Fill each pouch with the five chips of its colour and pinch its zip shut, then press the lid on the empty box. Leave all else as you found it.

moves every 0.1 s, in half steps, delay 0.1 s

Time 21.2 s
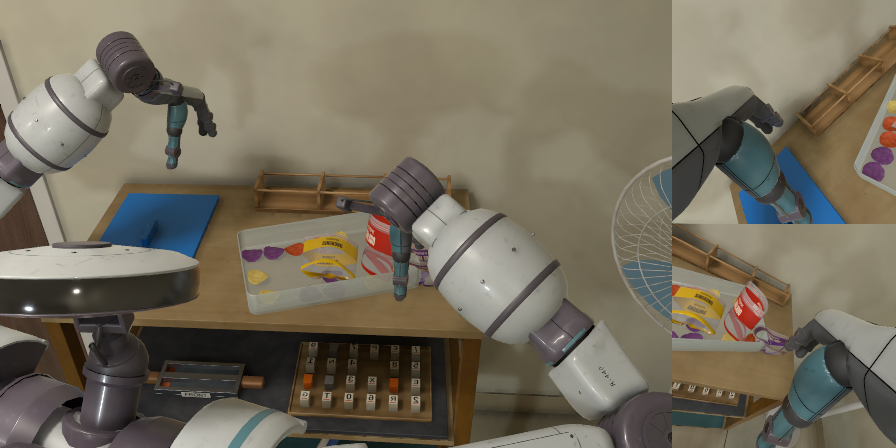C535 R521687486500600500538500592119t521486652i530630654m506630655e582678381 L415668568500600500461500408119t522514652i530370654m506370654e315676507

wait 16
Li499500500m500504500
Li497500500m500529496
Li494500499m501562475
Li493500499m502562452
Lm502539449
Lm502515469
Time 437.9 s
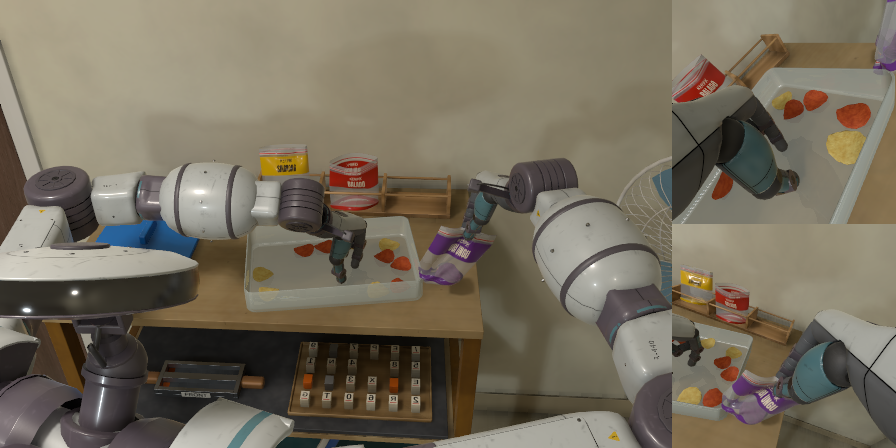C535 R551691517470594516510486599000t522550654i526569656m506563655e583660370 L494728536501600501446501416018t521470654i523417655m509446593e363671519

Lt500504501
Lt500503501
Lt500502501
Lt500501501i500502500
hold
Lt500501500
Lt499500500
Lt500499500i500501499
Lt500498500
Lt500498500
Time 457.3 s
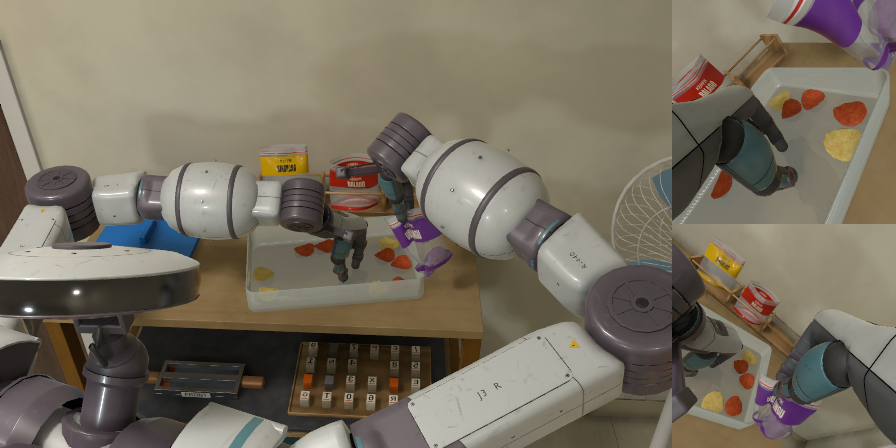C535 R519681519514598511505488599000t522549654i526569656m506564656e575639391 L495728536501600500446501416013t521465654i523418655m509446593e363671519

R505490472507500504500e514512458 Li499500500
R514490477506500508500e512512458 Li499500500
R522490485506500510500 Li500499500
R528490486504500509500 Lt500503501i500499500
R530492489502498509500 Lt500503500
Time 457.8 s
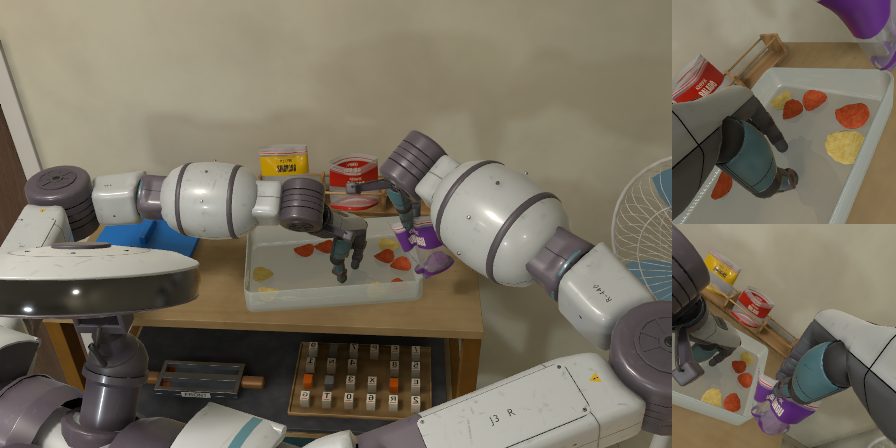C535 R522680512509598518506481598000t522550654i526569656m506564656e579643380 L494728536501600500446501416015t521468654i523419655m509446593e363671519

R530492489502498509500 Lt500502500i499500500
R530492489504500509500
R530492489504500509500 Lt501501500
R520492493502500507500 Lt501500500
Lt501499501
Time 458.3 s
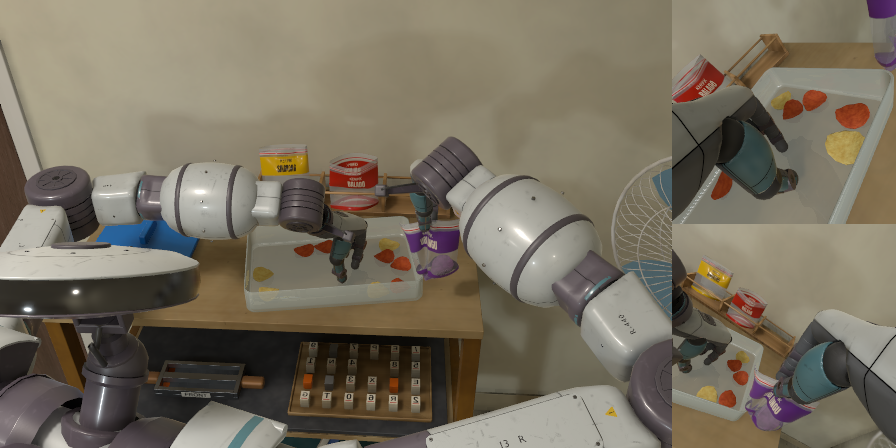C535 R529679509501598521506479597000t522550654i526569656m506564656e581648371 L494729536501600501446501416016t521468653i523419655m509446593e363671519

hold
Lt501498501
Lt501498500
Lt500498500
Lt500497500i500501500
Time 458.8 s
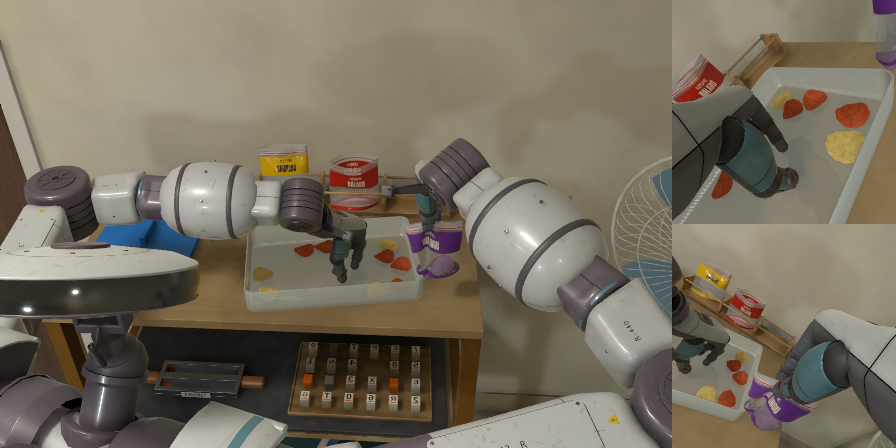C535 R530679509500598522507478597000t522550654i526569656m506564656e581649370 L494728536501600500446501416015t521467654i523418655m509446593e363671519

hold
hold
Lt500496500
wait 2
Lt501496500
Lt501496499
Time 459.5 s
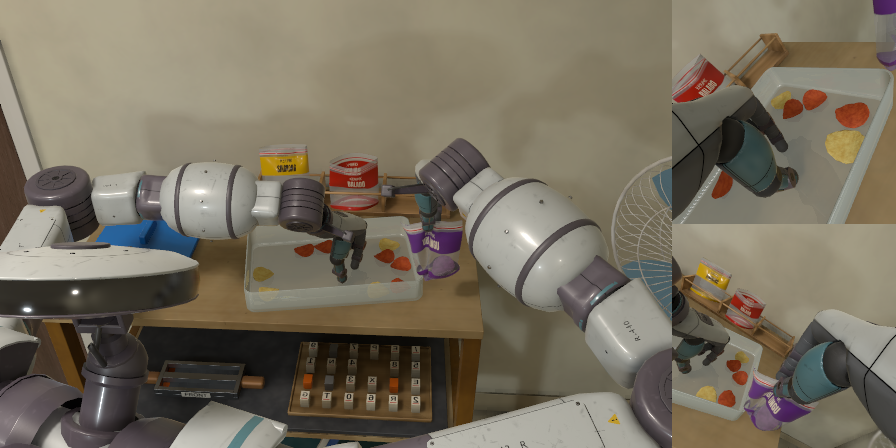C535 R530679509500598522507478597000t522550654i526569656m506564656e581649370 L494728536501600500446501416014t521467654i523418655m509446593e363671519

Lt501495499
hold
hold
hold
Lt501494499
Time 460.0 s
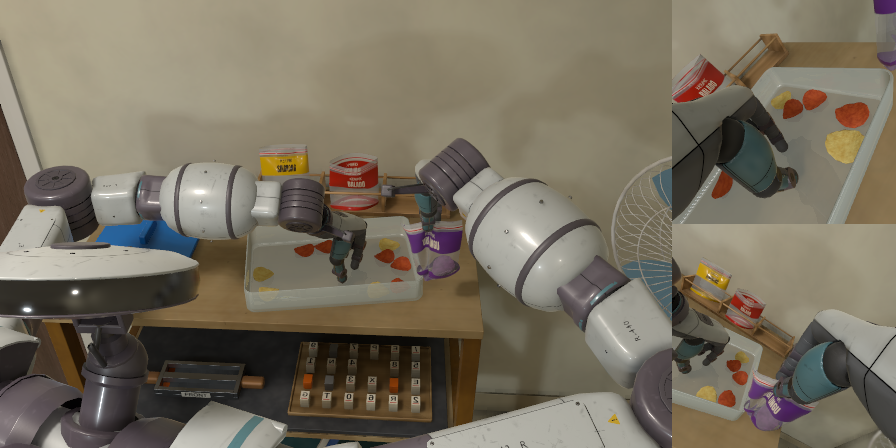C535 R530679509500598522507478597000t522550654i526569656m506564656e581649370 L494728536501600501446501416014t521467654i523418655m509446593e363671519

hold
hold
hold
Lt501493499
hold
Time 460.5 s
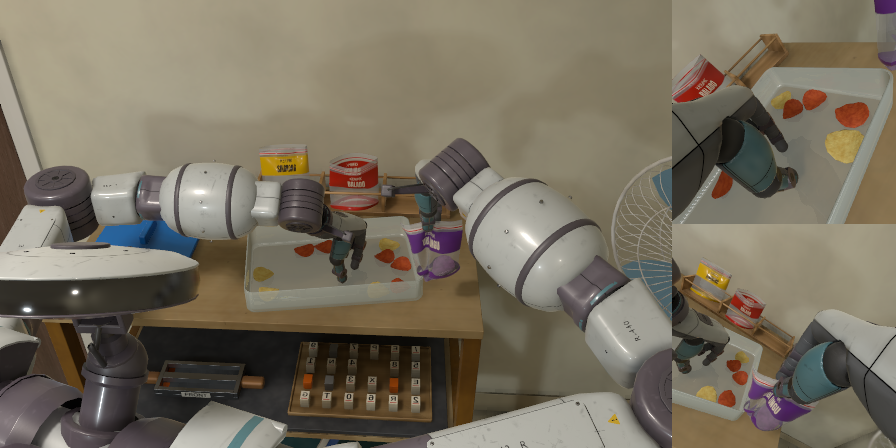C535 R530678509500598522507478597000t522550654i526569656m506564655e581649370 L494728536501600501446501416014t521466653i523418655m509446593e363671519

hold
Li500502499
hold
hold
R503506505
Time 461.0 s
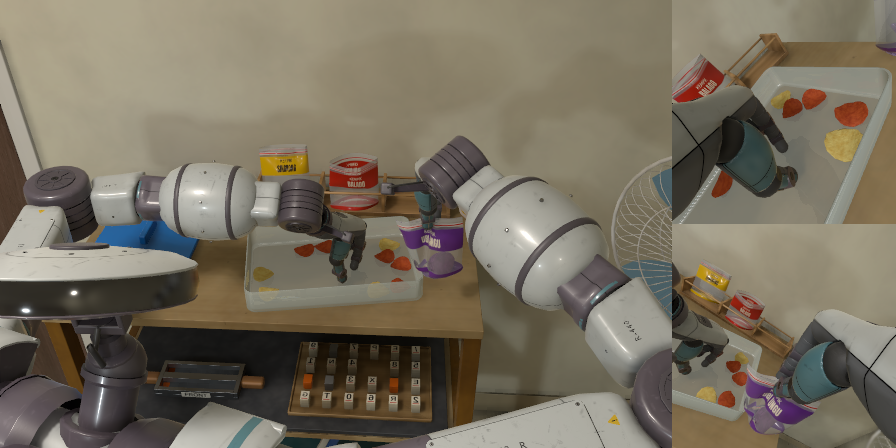C535 R530678508500598522507478597000t522550654i526569656m506564655e581649370 L494729535501600500446501416012t521465653i523420654m509446593e363671519

Li500499500
Li500499501
hold
hold
hold
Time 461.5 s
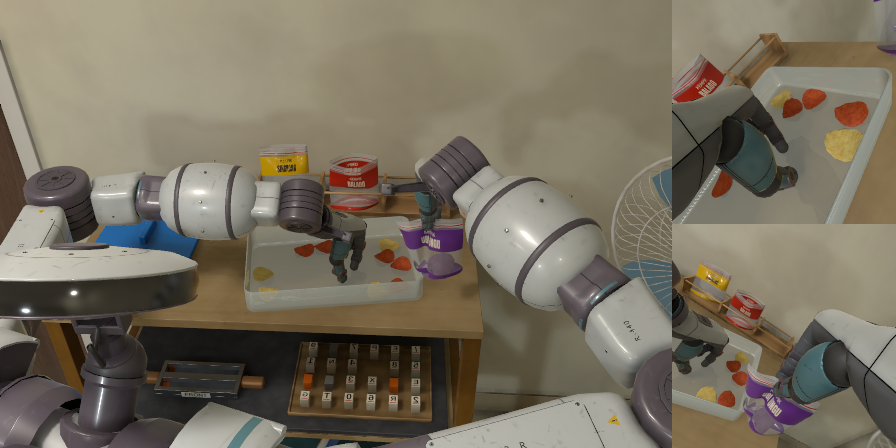C535 R530678508500598522507478597000t522550654i526569656m506564655e581649370 L494729535501600501446501416012t521465653i523420655m509446593e363671519

Li499498500
hold
Li499497500
Lt502495500
hold
Lt502496500
Li500499501
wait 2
Lt501496499
hold
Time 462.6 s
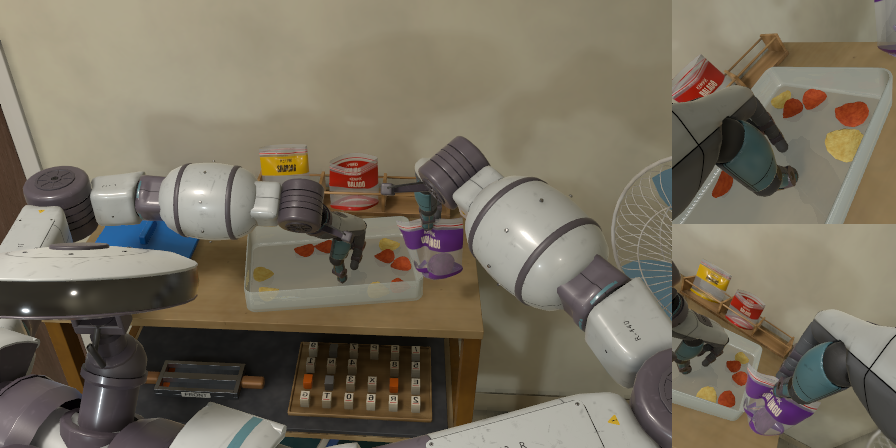C535 R530678508500598522507478597000t522550654i526569656m506564655e581649370 L494728535501600501446501416013t522465654i523418655m509446593e363671519

hold
hold
hold
Lt501496499
Li499499500
hold
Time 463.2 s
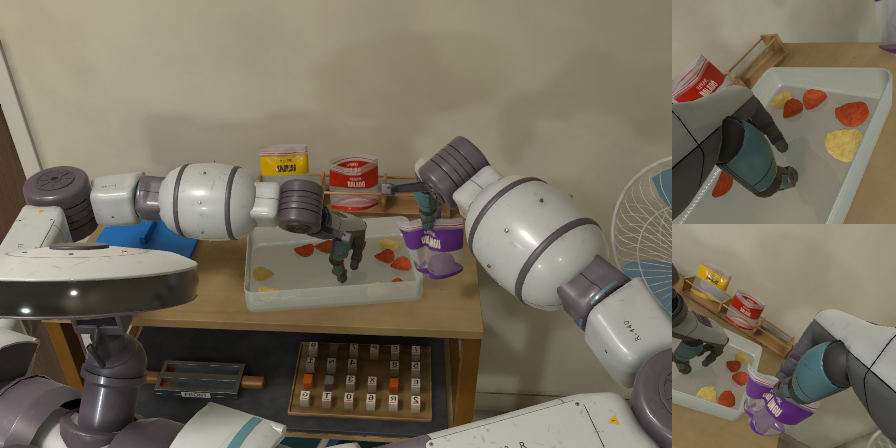C535 R530678508500598522507478597000t522550654i526569656m506564655e581649370 L494728535501600501446502416013t522465653i523419655m509446593e362671519

hold
hold
hold
hold
hold
hold
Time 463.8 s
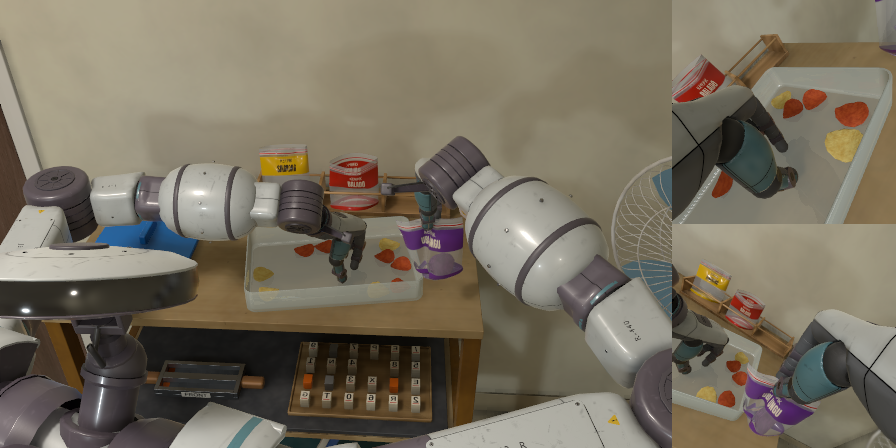C535 R530678508500598522507478597000t522550654i526569656m506564655e581649370 L494729535502600501446502416013t522466653i523419655m509446593e362671519

Lt501495500
Li500498500
hold
hold
hold
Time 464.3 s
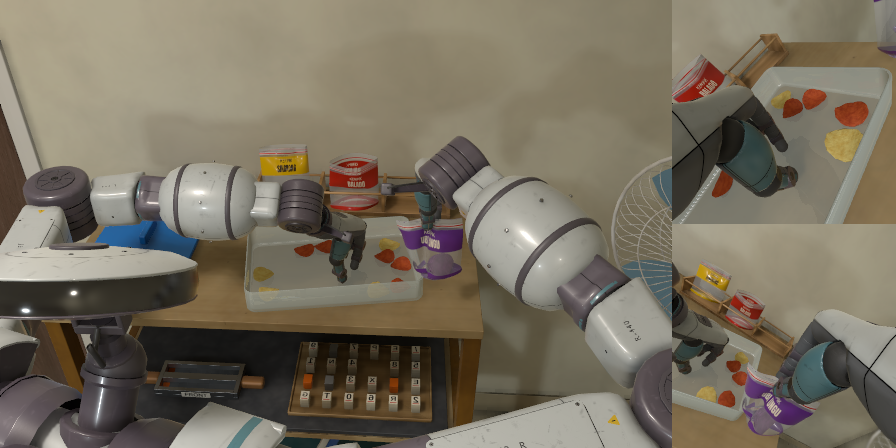C535 R530678508500598522507478597000t522549655i525569656m506563655e581649370 L494728535501600501446501416013t522465653i523418655m509446593e363671519

hold
Li499500500
hold
hold
hold
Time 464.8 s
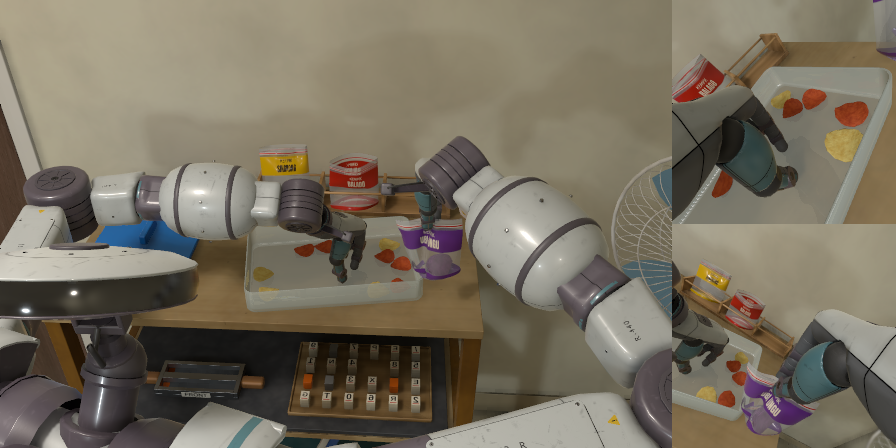C535 R530678508500598522507478597000t523550655i525569656m506563655e581649370 L494728535501600501446501416013t522465653i523418655m509446593e363671519

Lt501496499
hold
hold
hold
hold
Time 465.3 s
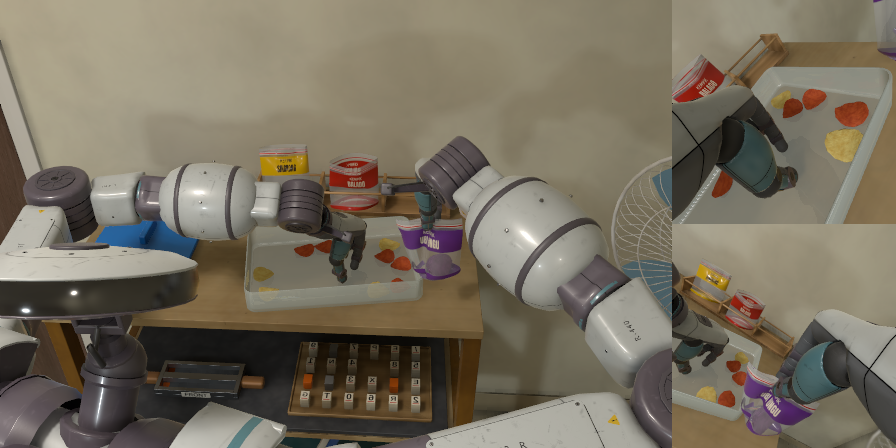C535 R530678508500598522507478597000t522549655i525569656m506563655e581649370 L494729535501600501446501416013t522465653i523418655m509446593e363671519

hold
hold
Li500501500
hold
hold
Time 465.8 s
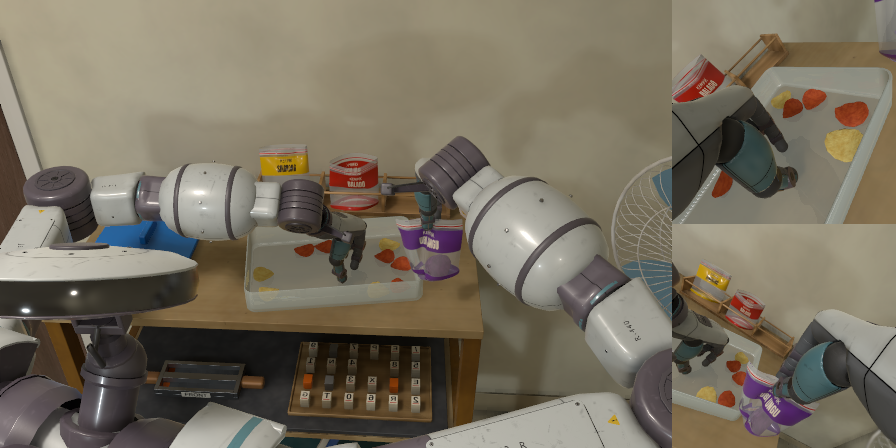C535 R530678508500598522507478597000t522549655i525569656m506563655e581649370 L494729535501600501446501416013t522465653i523418655m509446593e363671519

hold
hold
hold
hold
Lt501496500
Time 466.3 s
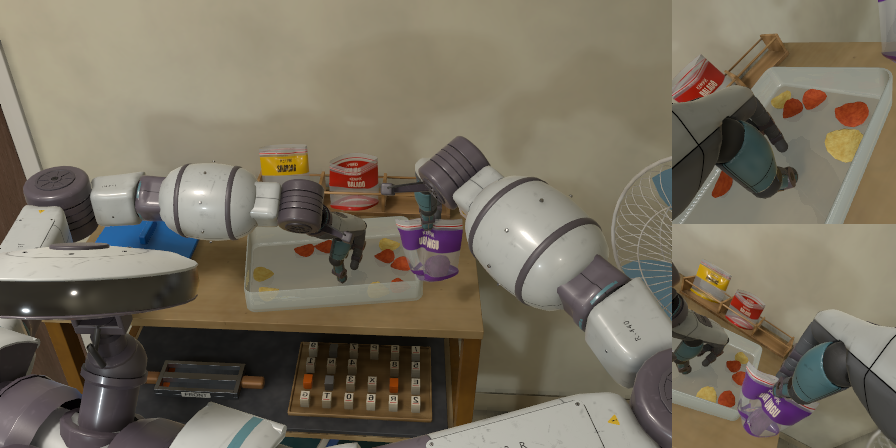C535 R530678508500598522507478597000t522549655i525569656m506563655e581649370 L494729535501600501446501416013t522466653i523418655m509446593e363671519

hold
hold
hold
hold
hold
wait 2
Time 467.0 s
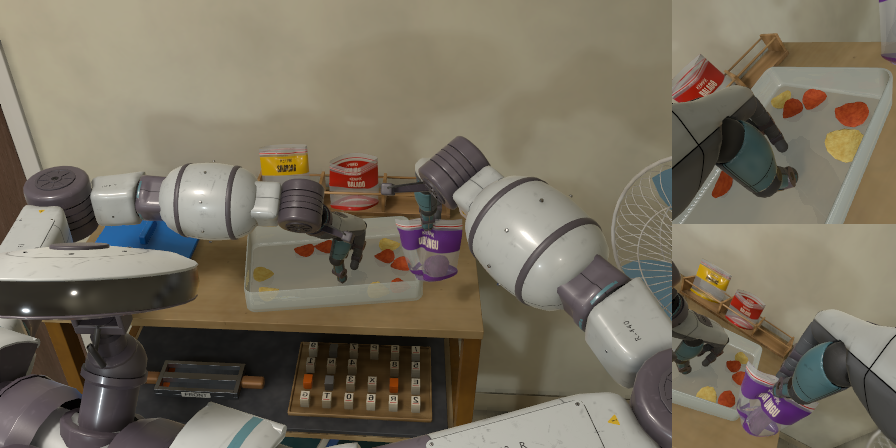C535 R530678508500598522507478597000t522549655i525569656m506563655e581649370 L494728535501600501446501416013t522465653i523418655m509446593e363671519

hold
hold
hold
hold
hold
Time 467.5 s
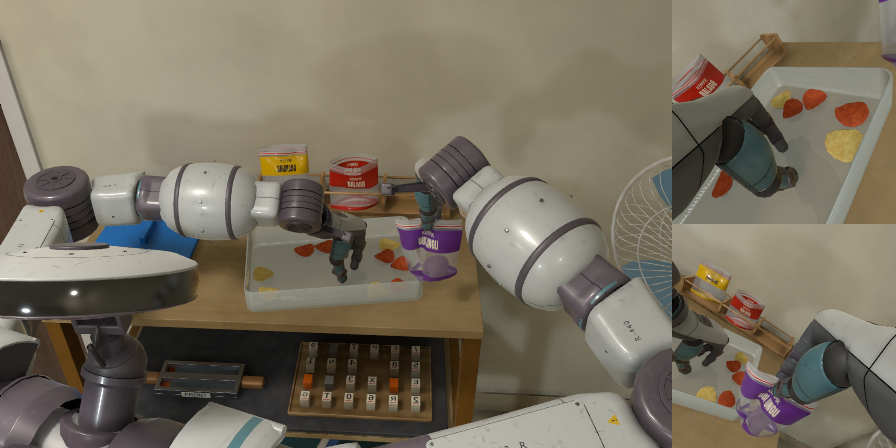C535 R530678508500598522507478597000t522549655i525569656m506563655e581649370 L494728536501600501446501416013t522465653i523419655m509446593e363671519

hold
Lt501495500
hold
hold
hold
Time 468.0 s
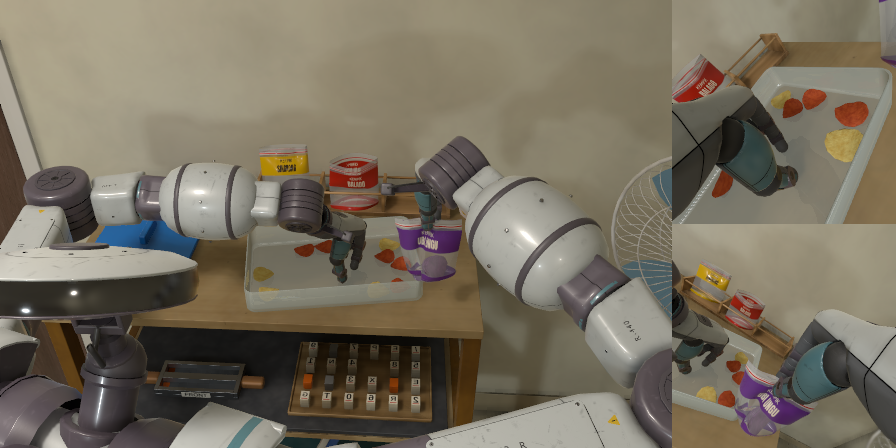C535 R530678508500598522507478597000t522549655i525569656m506563655e581649370 L494728535501600500446501416012t522465654i523419655m509446593e363671519

hold
hold
hold
Lt501497499
hold
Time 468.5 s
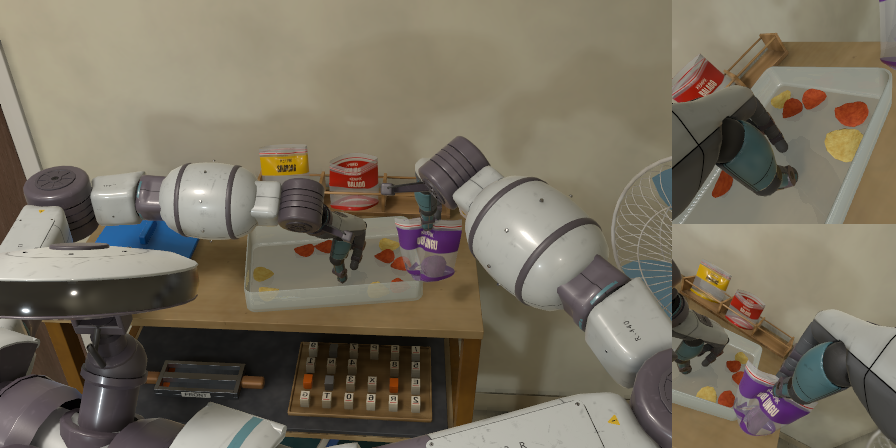C535 R530678508500598522507478597000t523549655i525569656m506563655e581649370 L494728535501600500446501416012t522465654i523419655m509446593e363671519

hold
hold
Li500499500
hold
hold
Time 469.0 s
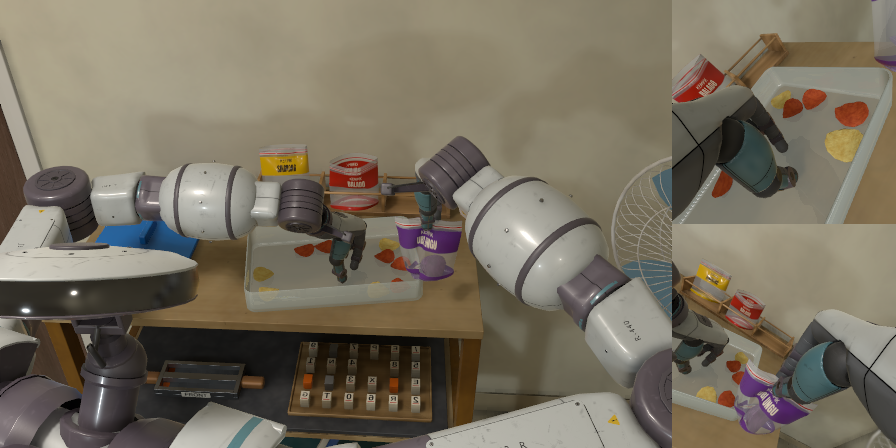C535 R530678508500598522507478597000t523549655i525570656m506563655e581649370 L494729535501600501446501416013t522465653i523419655m509446593e363671519

hold
hold
Li499499501
Lt500497500
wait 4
Li499498500
Li499497500
hold
hold
hold
Lt501497499
hold
hold
hold
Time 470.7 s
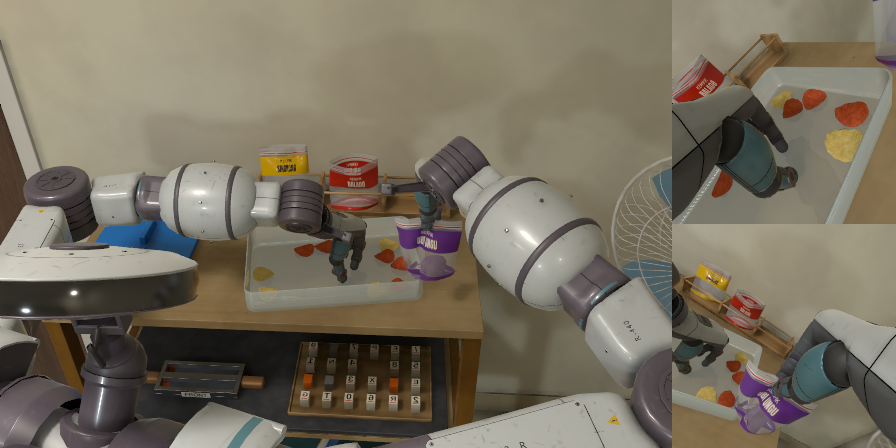C535 R530678508500598522507478597000t523549655i525570656m506563655e581649370 L494729535501600501446502416013t522466653i523419655m509446593e363671519

hold
hold
hold
Li499497500
Lt500496500
Li499497501
hold
hold
Lt501497500
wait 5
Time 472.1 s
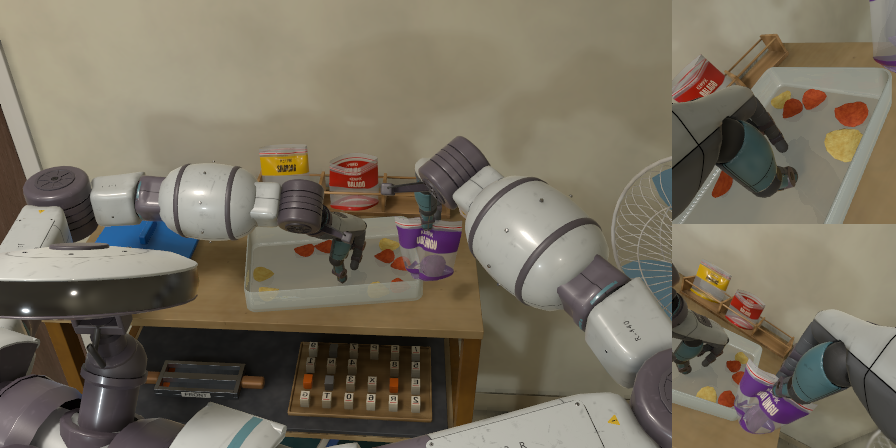C535 R530678508500598522507478597000t523549655i525570656m506563655e581649370 L494728535501600501446502416012t521465653i523419655m509446593e363671519

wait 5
Li499496500
hold
hold
Li500498500
hold
Lt501498500
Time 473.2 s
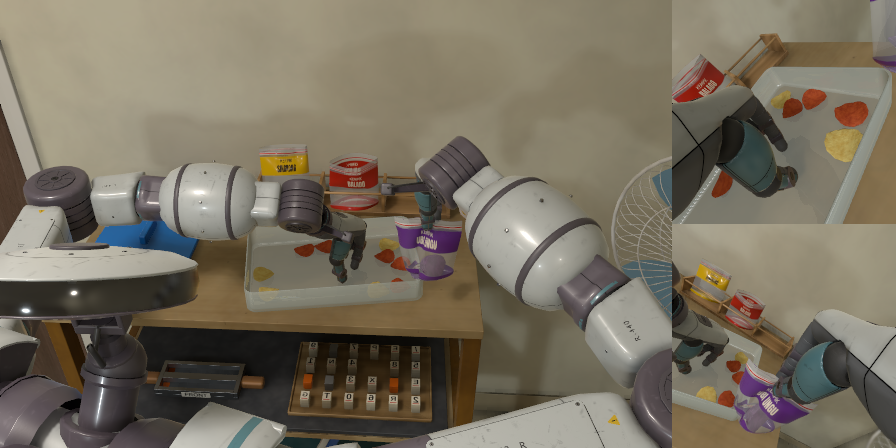C535 R530678508500598522507478597000t523550655i525570656m506563655e581649370 L494729535501600501446501416013t521465653i523417655m509446593e363671519

Li500499501
Li500500501
hold
hold
Li499500500
hold
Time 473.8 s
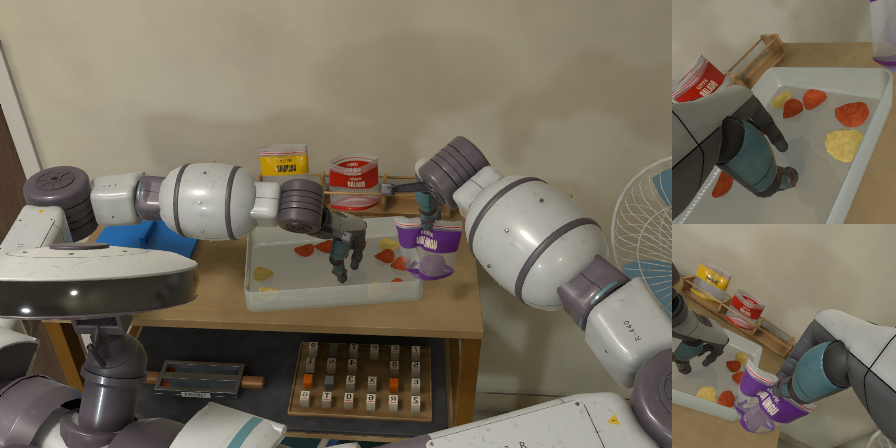C535 R530678508500598522507478597000t523550655i525570656m506563655e581649370 L494728536501600501446502416013t522466653i523418655m509446593e363671519

Lt501497500
hold
hold
hold
hold
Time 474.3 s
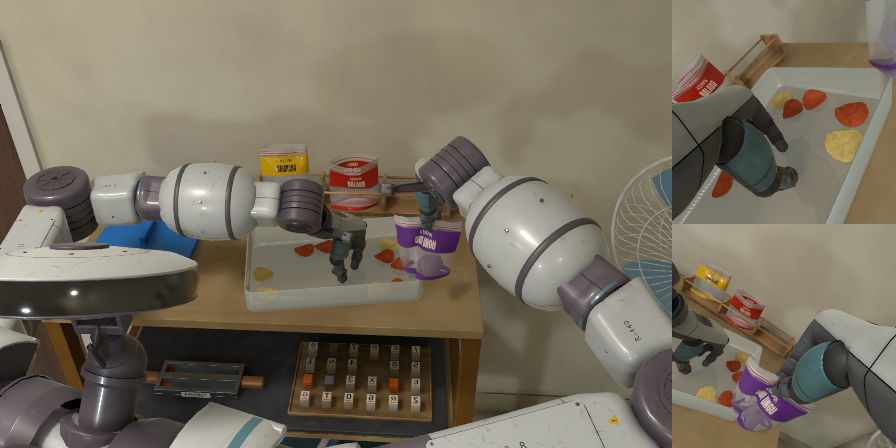C535 R530678508500598522507478597000t523550654i525570657m506563655e581649370 L494728535501600501446501416013t521465653i523418655m509446593e363671519

Li500501499
Rt501530488
R511500523498498501500t500525490i504477492m500493496 L499520504
R521494550497496503500t500522492i504480493m500495497e493488535 L501510504
R523502576495496505500t499519494i502481494m500496498e488482559 L501498504
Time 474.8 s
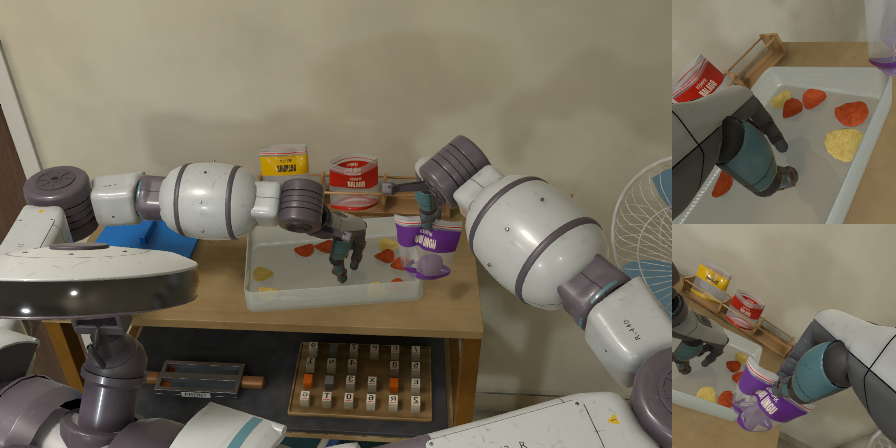C535 R531677510500598521506479598000t524550654i527570657m506562654e581649371 L494728535501600500446501416012t522465653i523419654m509446593e363671519

R519504589495494505500t499517494i499483494m500497498e484484574 L501486502i500499501
R512500594497494503500t499516495i499484495e483492578 L496470501t500501500
R506496592500496502500t499516495m500497499e478490583 L490454500t499502500
R504500594500498502500i499487496e472490588 L486450499
R503502597500498502500t500516495m500498499e470498589 L484452500
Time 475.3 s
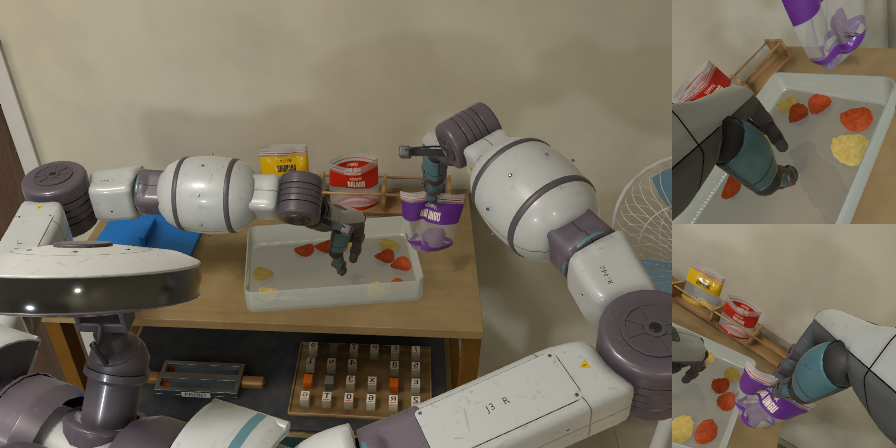C535 R535677533495598517502483599000t523548655i530567656m506561654e577645390 L493723536501600502446502416012t522464653i523418655m509446593e362668519

R504502600500496502500e466498588 L489466502
R505502598 L496488501
R505504598500498500500
R505502598500498502500
R504502600500498502500
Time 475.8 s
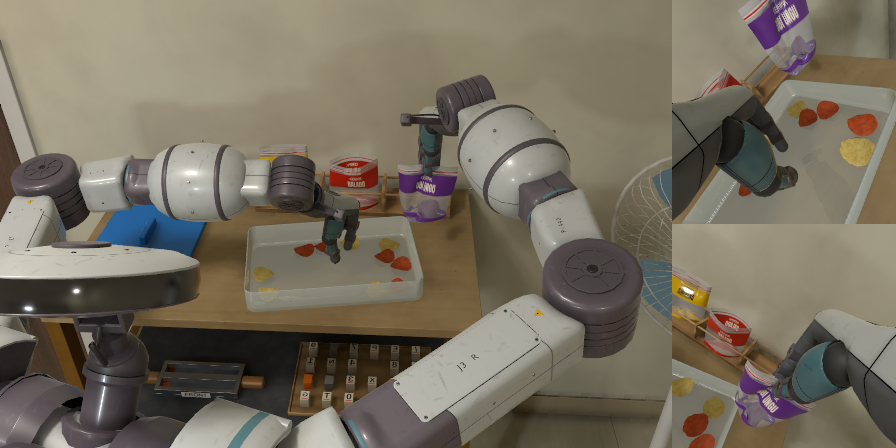C535 R535678561491599514499486599000t523548655i530567656m506561654e564645420 L491716536501600502446502416013t522465653i523418655m509446593e359665519

R503502597500498500500t500515495
R498500578500496500500e449536582 L500500500
R499500545e470562556 Le500500500
R504504515500502498500i499488496e490552524
Re499520504
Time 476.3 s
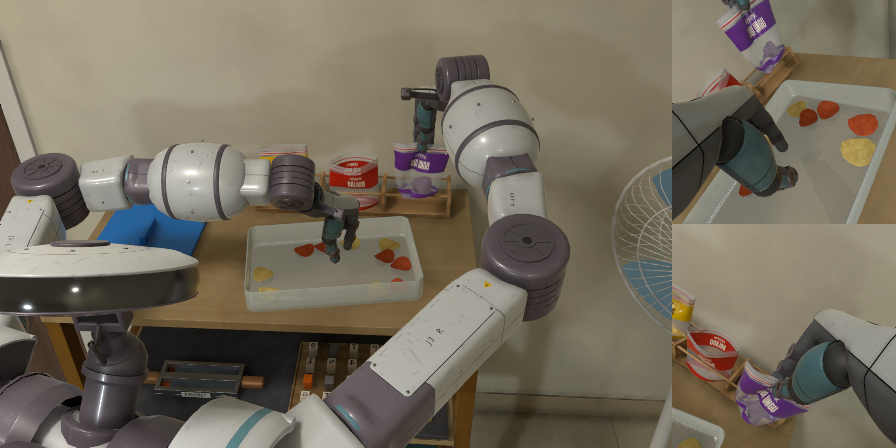C535 R535677580489599512496487599000t523548655i530567656m506561654e553653437 L491716536501600502446502416013t522465653i523418655m509446593e359664519

hold
hold
R500508500500500500500
R501502502
hold
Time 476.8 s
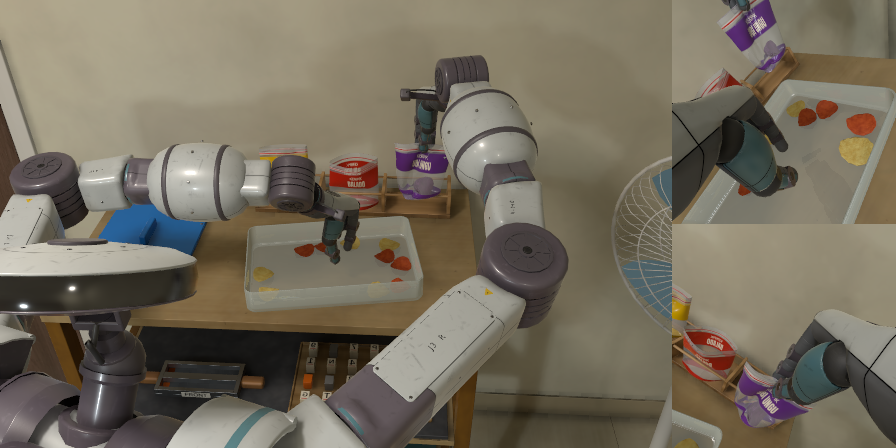C535 R536678580490599513497487599000t523548655i530567656m506561654e553656437 L491716536501600502446502416013t522465653i523418655m509446593e359664519

hold
hold
hold
hold
R500500500
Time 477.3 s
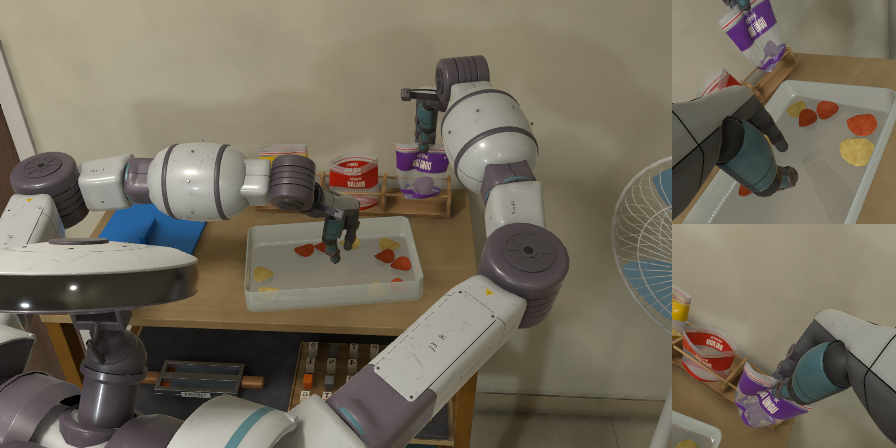C535 R536677580490599513497487599000t523548655i530567656m506561654e553656437 L491716536501600502446502416013t522465653i523418655m509446593e359664519

hold
hold
hold
hold
hold
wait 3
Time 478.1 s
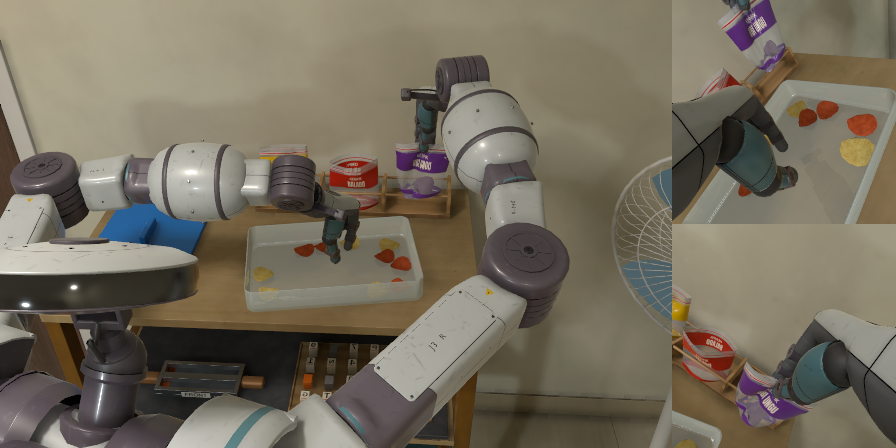C535 R536677580490599513497487599000t523548655i530567656m506561654e553655437 L491716536501600502446502416013t522465653i523418655m509446593e359664519

hold
hold
hold
hold
hold
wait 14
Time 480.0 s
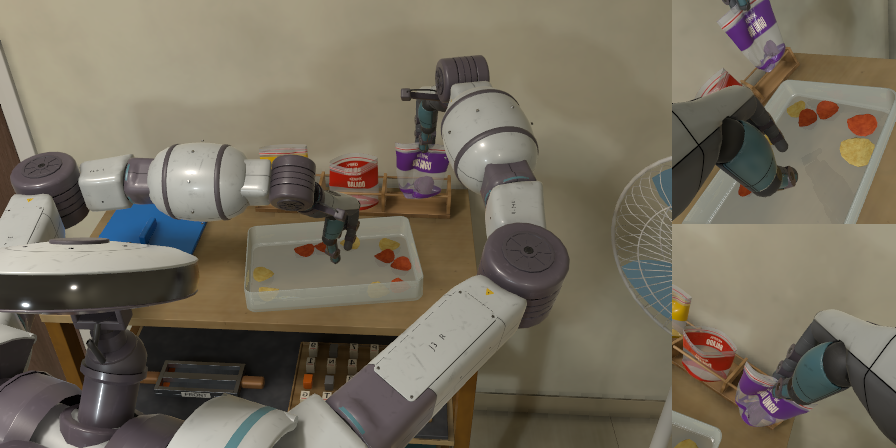C535 R536677580490599513497487599000t523548655i530567656m506561654e553655437 L491716536501600502446502416013t522465653i523418655m509446593e359664519

hold
hold
hold
hold
hold
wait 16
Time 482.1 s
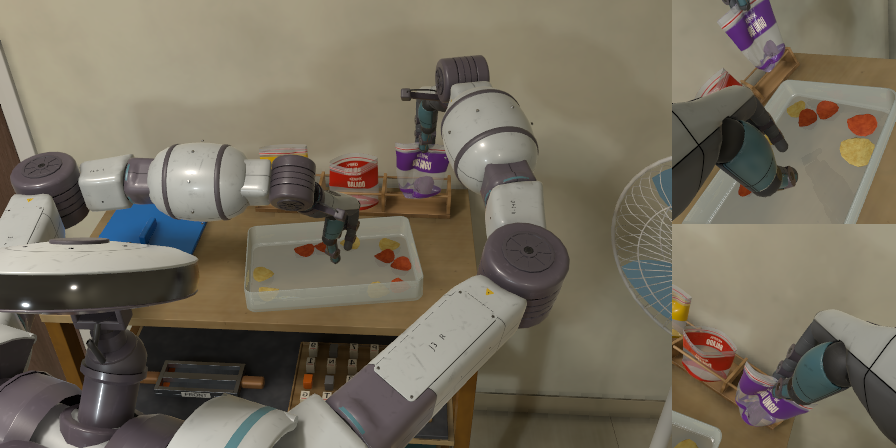C535 R536677580490599513497487599000t523548655i530567656m506561654e553655437 L491716536501600502446502416013t522465653i523418655m509446593e359664519

hold
hold
hold
hold
hold
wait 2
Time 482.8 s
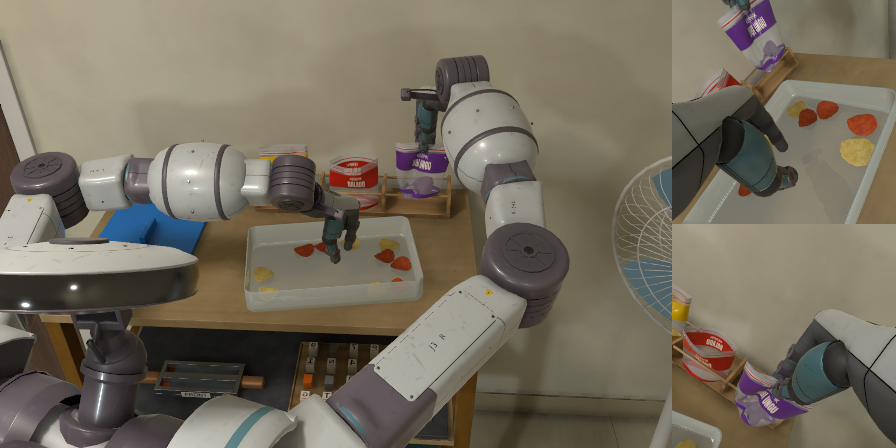C535 R536677580490599513497487599000t522548655i530567656m506561654e553655437 L491716536501600502446502416013t522465653i523418655m509446593e359664519

hold
hold
hold
hold
hold
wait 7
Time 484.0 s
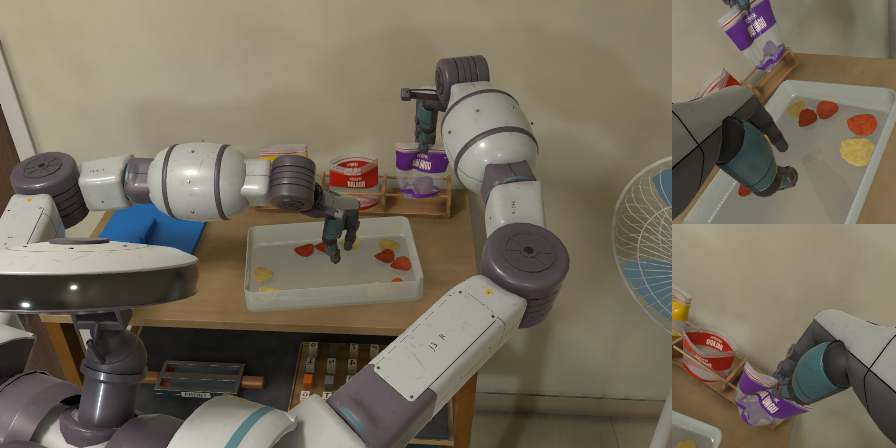C535 R536677580490599513497487599000t522548655i530567656m506561654e553655437 L491716536501600502446502416013t522465653i523418655m509446593e359664519

hold
hold
hold
hold
hold
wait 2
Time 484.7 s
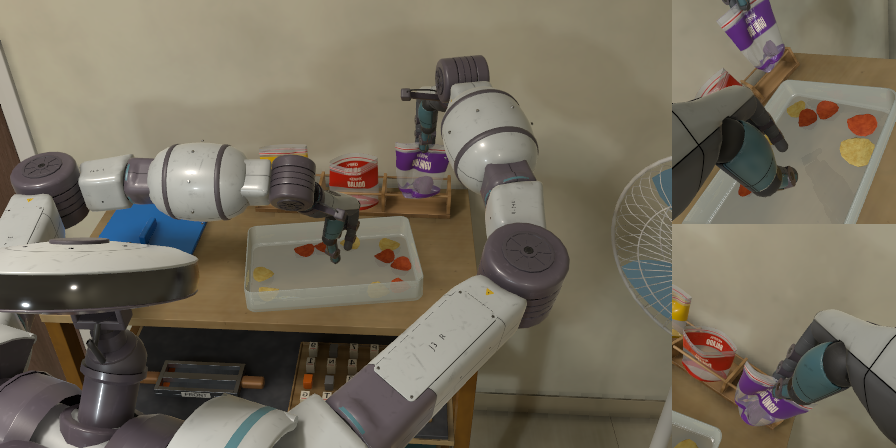C535 R536677580490599513497487599000t522548655i530567656m506561654e553655437 L491716536501600502446502416013t522465653i523418655m509446593e359664519

hold
hold
hold
hold
hold
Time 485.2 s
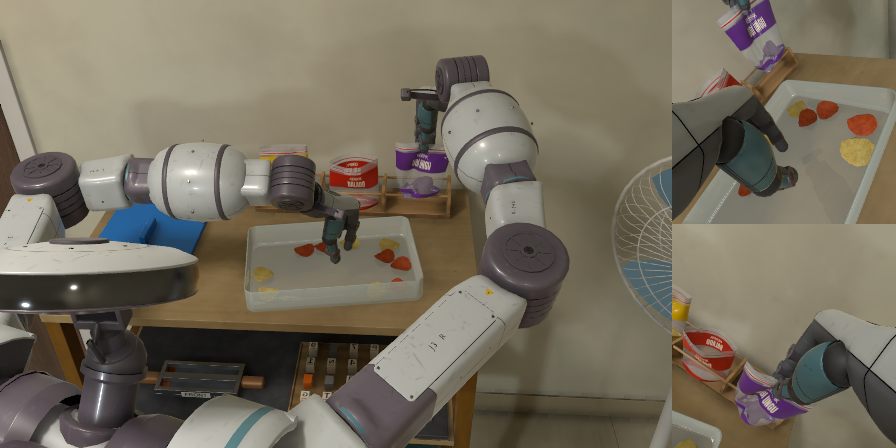C535 R536677580490599513497487599000t522548655i530567656m506561654e553655437 L491716536501600502446502416013t522465653i523418655m509446593e359664519

hold
hold
hold
hold
hold
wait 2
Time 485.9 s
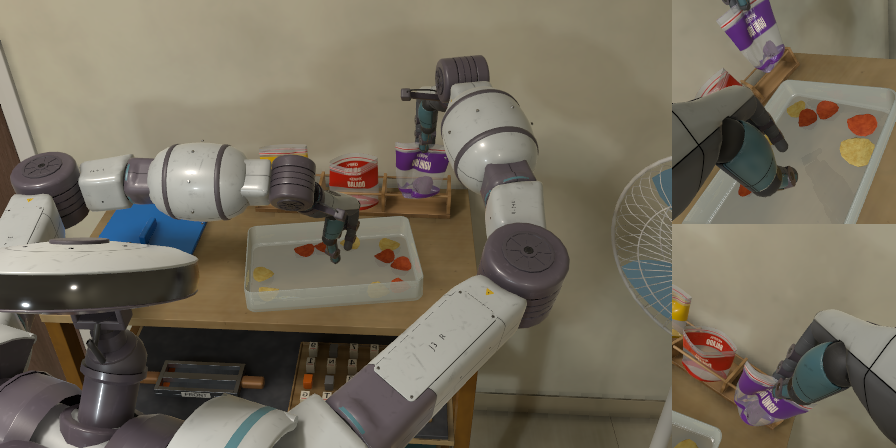C535 R536677580490599513497487599000t522548655i530567656m506561654e553655437 L491716536501600502446502416013t522465653i523418655m509446593e359664519

hold
hold
hold
hold
hold
hold
